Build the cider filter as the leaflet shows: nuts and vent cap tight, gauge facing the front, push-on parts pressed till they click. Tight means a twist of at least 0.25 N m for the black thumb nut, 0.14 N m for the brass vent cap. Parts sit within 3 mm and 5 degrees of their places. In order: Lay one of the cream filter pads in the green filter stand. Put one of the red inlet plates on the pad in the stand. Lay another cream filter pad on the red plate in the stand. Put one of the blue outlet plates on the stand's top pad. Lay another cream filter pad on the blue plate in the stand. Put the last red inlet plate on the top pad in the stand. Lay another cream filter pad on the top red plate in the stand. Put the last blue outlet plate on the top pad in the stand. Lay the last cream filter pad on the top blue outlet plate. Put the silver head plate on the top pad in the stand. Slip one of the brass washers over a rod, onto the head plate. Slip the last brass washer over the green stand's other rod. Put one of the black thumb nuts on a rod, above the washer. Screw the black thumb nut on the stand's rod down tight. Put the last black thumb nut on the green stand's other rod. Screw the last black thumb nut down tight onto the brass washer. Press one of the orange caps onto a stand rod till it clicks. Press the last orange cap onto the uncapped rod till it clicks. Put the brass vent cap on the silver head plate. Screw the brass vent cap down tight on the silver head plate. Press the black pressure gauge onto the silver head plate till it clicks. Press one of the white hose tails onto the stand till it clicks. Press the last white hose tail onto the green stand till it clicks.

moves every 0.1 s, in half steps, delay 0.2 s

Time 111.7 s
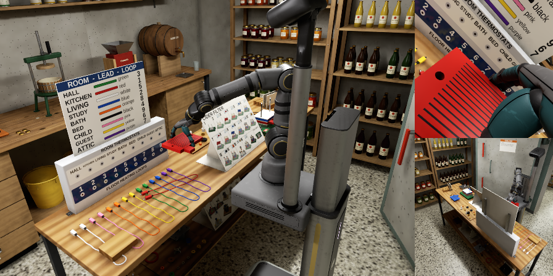C525 R480635540498600498421499561080t513481599i518592602m503590604e582571539

B500420499
B500419499
B500418500
B500418500
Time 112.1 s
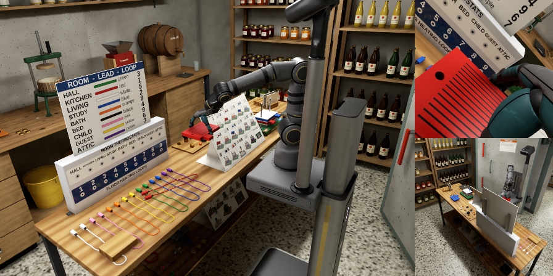C525 R498635567498600498421499561080t513481599i518592602m503590604e601571565

B500418500
B500419500
B500419500
B500419500
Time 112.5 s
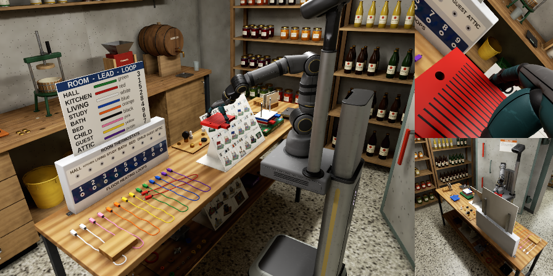C525 R517635594498600498421499561080t513481599i518592602m503590604e620571592

B500420500
B500422499
B500424499
B500425500
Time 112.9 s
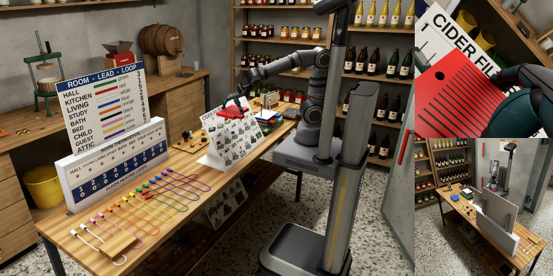C525 R536635620498600498421499561080t513481599i518592602m503590604e638571618

B500427500
B500429500
B500432500
B500434500
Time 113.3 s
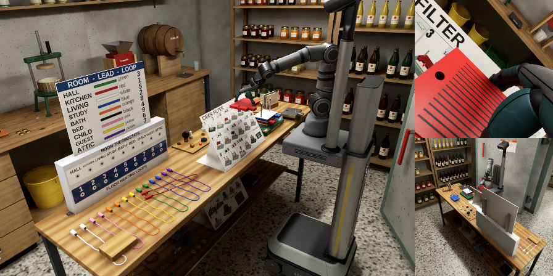C525 R554635645498600498421499561080t513481599i518592602m503590604e655571642

B500437500
B500441500
B500444500
B500447499
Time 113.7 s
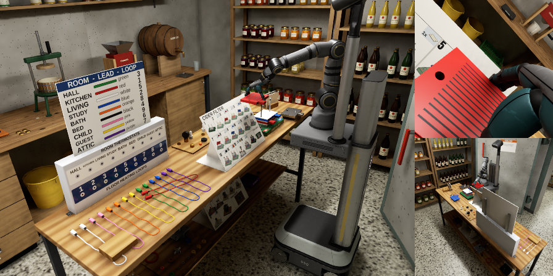C525 R569635667498600498421499561080t513481599i518592602m503590604e670571663

B500451500
B500455500
B500459500
B500463500
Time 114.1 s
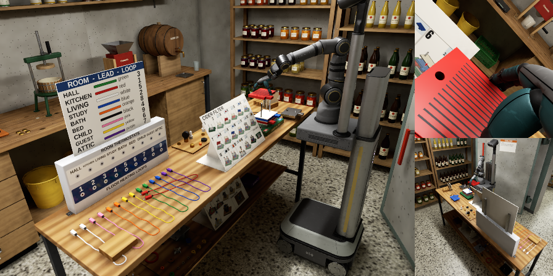C525 R581635684498600498421499561080t513481599i518592602m503590604e682571680

B500468500
B500472500
B500476500
B500480500
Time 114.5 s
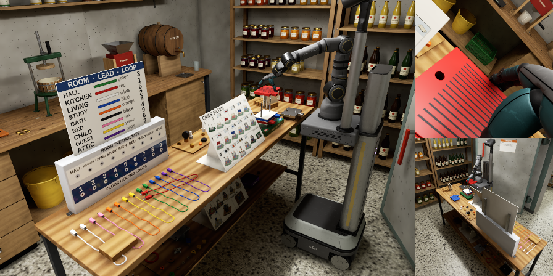C525 R588635694498600498421499561080t513481599i518592602m503590604e688571689

B500485500
B500490500
B500494500
hold
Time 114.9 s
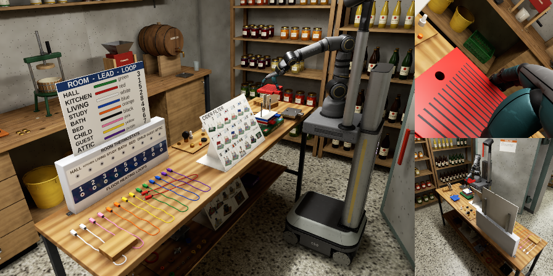C525 R594635702498600498421499561080t513481599i518592602m503590604e694571696

hold
hold
R498510508
R494524516
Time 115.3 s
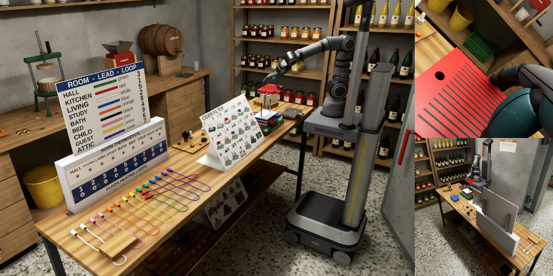C525 R594635702498600498421499561080t513481599i518592602m503590604e694571697

R488546530
R482562542498498500500
R482570544
R484568540
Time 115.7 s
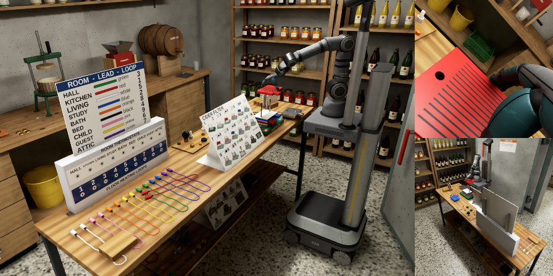C525 R593639705498600498421499561080t513481599i518592602m503590604e691571697

R490552526
R494532514
R498516506
hold
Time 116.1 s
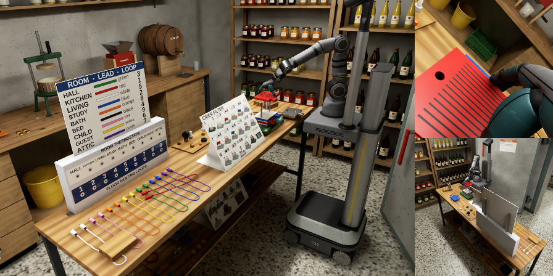C525 R590650711498600497420500560080t513481599i518592602m503590604e685571698

R502500502
hold
hold
R500500502
